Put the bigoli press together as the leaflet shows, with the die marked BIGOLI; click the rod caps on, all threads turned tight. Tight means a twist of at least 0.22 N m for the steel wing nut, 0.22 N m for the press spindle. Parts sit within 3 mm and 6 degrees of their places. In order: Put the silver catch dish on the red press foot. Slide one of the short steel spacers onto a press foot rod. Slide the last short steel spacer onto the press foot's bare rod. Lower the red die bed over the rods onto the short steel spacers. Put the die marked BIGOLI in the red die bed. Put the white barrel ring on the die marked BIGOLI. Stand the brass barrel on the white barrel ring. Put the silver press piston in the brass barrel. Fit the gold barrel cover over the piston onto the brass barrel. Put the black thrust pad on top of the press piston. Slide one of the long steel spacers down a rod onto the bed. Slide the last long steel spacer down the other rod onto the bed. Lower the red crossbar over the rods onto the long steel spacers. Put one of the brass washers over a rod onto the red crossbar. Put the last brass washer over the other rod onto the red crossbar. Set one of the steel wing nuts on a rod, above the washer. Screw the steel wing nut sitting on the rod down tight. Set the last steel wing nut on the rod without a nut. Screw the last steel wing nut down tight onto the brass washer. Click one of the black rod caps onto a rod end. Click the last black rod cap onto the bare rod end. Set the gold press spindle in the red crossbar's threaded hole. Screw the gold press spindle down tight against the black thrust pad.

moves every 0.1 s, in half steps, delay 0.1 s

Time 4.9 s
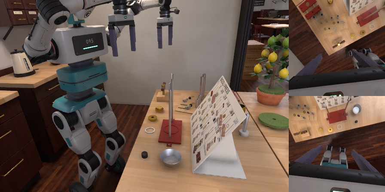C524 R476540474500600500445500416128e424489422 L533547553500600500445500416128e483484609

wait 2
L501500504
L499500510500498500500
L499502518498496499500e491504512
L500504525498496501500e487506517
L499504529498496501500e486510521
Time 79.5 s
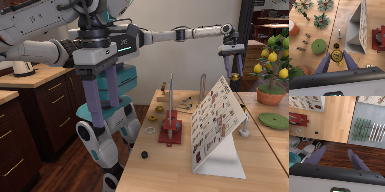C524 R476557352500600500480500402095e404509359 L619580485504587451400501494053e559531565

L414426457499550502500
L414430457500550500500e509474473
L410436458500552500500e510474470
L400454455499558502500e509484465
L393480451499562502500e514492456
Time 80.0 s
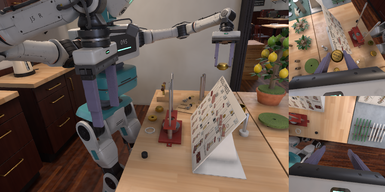C524 R476556352500600500480500402095e404509359 L595562474480587455409501541053e561525560

L393516451499562502500
L398544454498558499500
L403564460499556502500
L409566461499554502500
L411570462500554500500e509524444
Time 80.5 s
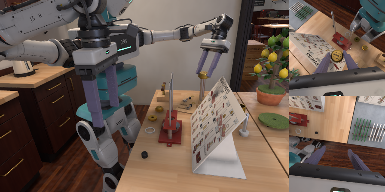C524 R476557352500600500480500402095e403509359 L567571461458587473445500584053e564528548

L411570462500554500500
L413570462500550500500
L414574465498546499500
L418582474498538499500
L425586480500530500500e491540456
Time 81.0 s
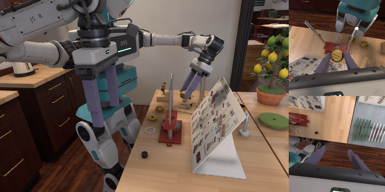C524 R476556352500600500480500402095e404510359 L543592451451587495490500600053e565537530

L435582487499520502500e490536468
L448576494499510502500e491536481
L463558500e493530494
L479534501
L492514500
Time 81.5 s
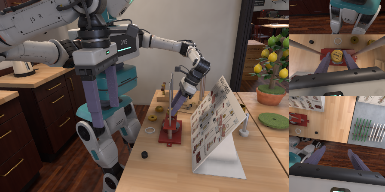C524 R476557352500600500480500402095e404509359 L528612449450586501503500600053e563547523

hold
L500498500
hold
L500500500
L498508499
L496514501501500498500
L496514501
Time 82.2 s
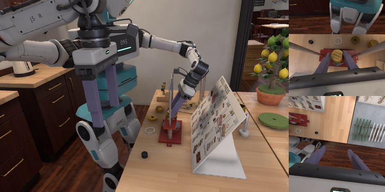C524 R476557352500600500480500402095e404509359 L528614449450587501503500600053e563548523

L500510500
L502510501
L500510500
L500506500
hold
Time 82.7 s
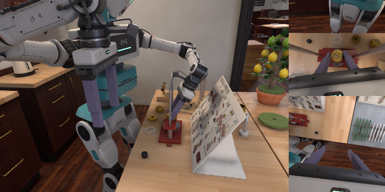C524 R476557352500600500480500402095e404509359 L527618449451587501503500600053e562550523

hold
L500502500500500500514
hold
hold
hold
hold
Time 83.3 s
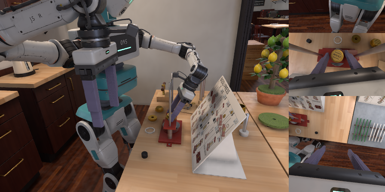C524 R476557352500600500480500402095e404509359 L527618449450587501503500600067e562550522

hold
R504510518500492500474 L506488500
R509522537500484500500 L513476499
R517534562500472500500 L523460500
R522546582500464500500 L531446500
R525554593500458500500 L541432502500498500500e509462504
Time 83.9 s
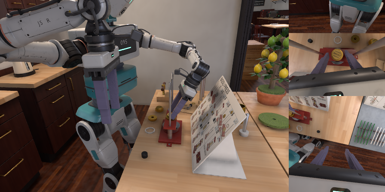C524 R478561360500600500492500400069e404510359 L530613449450587501503500600067e563548523

R526556598502456501500 L549422509501492498500e510456515
R527556600502456501500 L554422523500482494500e512452542
R527556600502456499500 L556426538500470492500
R525556600502456499500e564482500 L556432554503456488500
R526560598501456498500 L554442568504448485500
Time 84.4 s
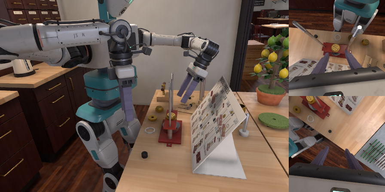C524 R484576386499600499532500405069e415508357 L543593454454589494489501599067e565537532

R525566593501458498500 L554450576507444483500
R524570591502460499500 L554454578508442486500
R525574587502460501500 L549458579510442486500
R523578585502462501500e610516523 L549458581512442487500
R522580582502464499500 L550458584513442489500
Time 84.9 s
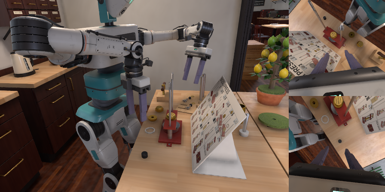C524 R491595411499600499566500425069e441507360 L558579474476595481440501580067e561528560

R522582580501464498500 L550456584515442490500
R522582580501464498500 L550456584517442492500
R524582581502464499500 L550456586519442492500
R524582581502464499500e589554561 L547458587518442494500e477480531
R523580578501464498500 L545458586518444496500
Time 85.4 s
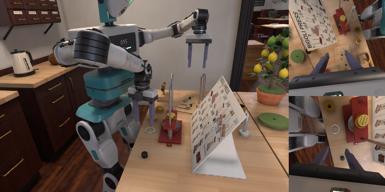C524 R496617434499600500588501452069e470518371 L572567497495599486406500535067e553524575

R520572572501468498500 L541460579517448498500
R517560560501474498500 L535466565515456500500
R513544543501482498500 L523476545513470499500
R509526527501488498500 L513486528508482500500
R505512512 L507494512504490501500
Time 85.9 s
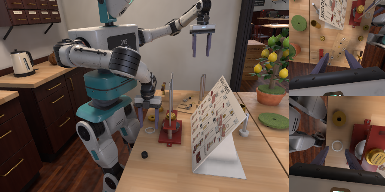C524 R501635452499600499597501477069e487531388 L581557517500600498400500492067e550521579

R501504502501498498500
L500500500
hold
hold
hold
R500510500
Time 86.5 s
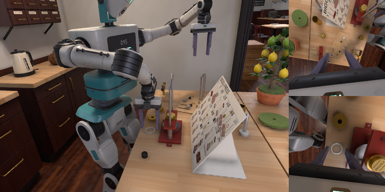C524 R502636453500600500598500480069e487533389 L582557518500600500401500487067e550520579

R498520499
R498522499
R500518500
R500510500
hold
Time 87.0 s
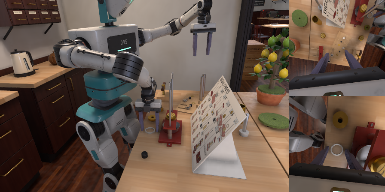C524 R501640453500600500598500480069e488536389 L582557518500600500401500487067e550520579

hold
R500500500500500500491
hold
hold
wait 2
R500500500500500500491
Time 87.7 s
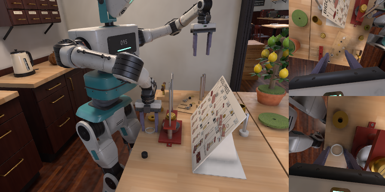C524 R501641453500600500598500480060e488536389 L582557518500600500401500487067e550520579

hold
R500500500500500500491
hold
hold
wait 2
R502478501
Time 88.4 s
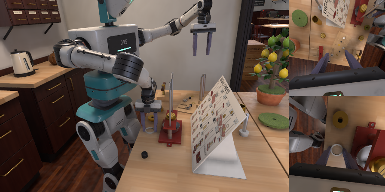C524 R501641453500600500598500480051e488536389 L582557518500600500401500487067e550520579

R504450499500498500500e499462496
R518422496500494500500e494440490 Le500498500
R533402494499488502500e491430487
R541392494499486502500
R545396493500484500500
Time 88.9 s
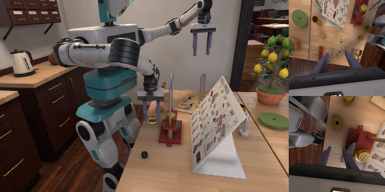C524 R506622452500600500599500486051e486524388 L582556518500600500401500487067e550520579

R556416492500480500500
R567444489499476502500
R571484488500474500500
R571518488500476500500
R554530492501482498500
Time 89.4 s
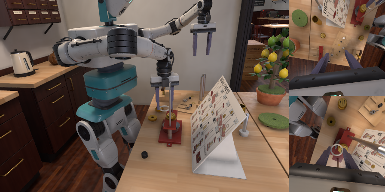C524 R523607450499600500600501507051e486516388 L582557518500600500401500487067e550520579

R535526495501488498500
R517514498
R504506499
hold
hold
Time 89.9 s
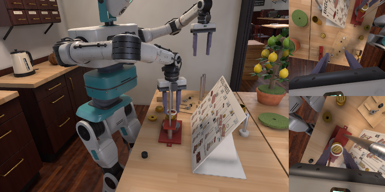C524 R530612448500600500599500514051e488521390 L582557518500600500401500487067e550520579

R498508501498500499500
R497518503e504500507
R497518503
R500510500501500498500
R500510500
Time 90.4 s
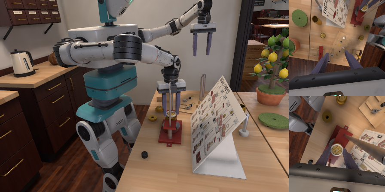C524 R529615449500600500599500514051e489522391 L582557518500600500401500487067e550520579

R501512498
R501512498
R500512500
R500508500
hold
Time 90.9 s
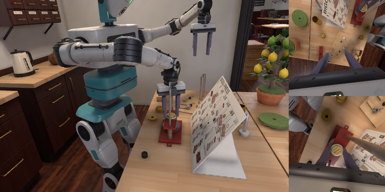C524 R529617449501600500599500514051e489523391 L582557518500600500401500487067e550520579

hold
R500504500500500500516
hold
hold
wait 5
R500480500 L512508487498498499503
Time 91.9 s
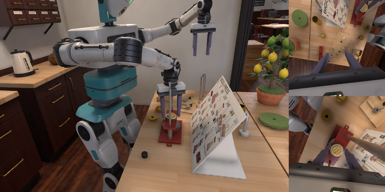C524 R529618449500600500599500514067e489524391 L582557518500600500401500487067e550520579

R500462500 L529518470494496498500
R494452498500502500500 L546528450492494498500
R482446499500506500500 L561538435488492497500
R451444499499518502500e478458480 L567544425486490496500
R420446497499530502500e466448470 L572544424486490496500
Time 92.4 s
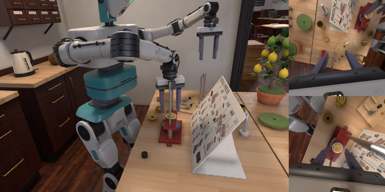C524 R527608449501600500599499512067e487518389 L592562508501600494401500483070e554521573

R402448487500536500500 L572544422486490496500
R399448475500540500500 L572544422485490494500
R409448451501542502500 L572548422485490494500e521512444
R424450426501544504500 L569556425487490494500e517514444
R445452405501542504500 L560568431489492495500
